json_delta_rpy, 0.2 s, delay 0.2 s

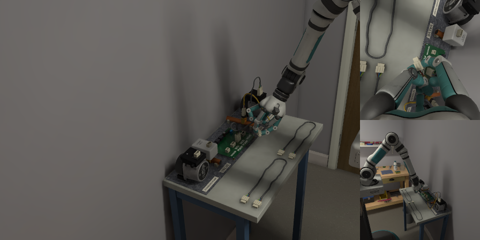R 544 4 118, 34 44 -83, 83 -56 5, 39, tips 0 28 100, 13 -1 144, 16 22 108, -16 22 108, -14 -5 144. Base. Camera -16 1241 1010, 52 -68 -52, -82 -56 -9

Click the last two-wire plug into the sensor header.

{"arm": {"position": {"x": -5.1, "y": 10.4, "z": 3.3}, "rotation": {"roll": -6.9, "pitch": -0.5, "yaw": 3.4}}}
